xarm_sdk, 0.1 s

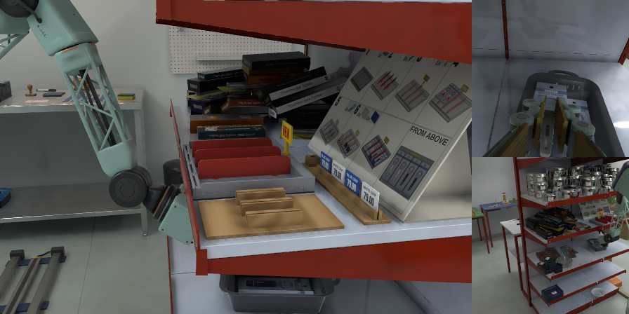R 971 -459 94, 86 -20 -48, -22 -97 0, 15. Base. Camera 745 -1328 599, 18 94 -29, 98 -18 0
arm.set_servo_cartesian([970.7, -458.9, 93.7, 179.8, -61.5, -12.8])
arm.set_gripper_position(73)
base.move(0.0, 0.0, 0.0)

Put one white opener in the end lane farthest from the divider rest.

arm.set_servo_cartesian([935.3, -457.4, 95.7, 180.2, -61.7, -12.9])
arm.set_gripper_position(0)
base.move(0.0, -0.2, 0.0)
